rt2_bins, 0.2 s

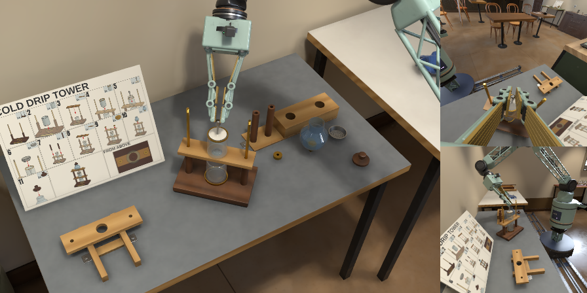R 834 12 274, -30 64 -70, 90 43 0, 11. Base. Camera 300 893 1275, 35 -58 -74, -84 -54 3

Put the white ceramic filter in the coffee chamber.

0 128 128 127 128 128 128 255 128 128 128
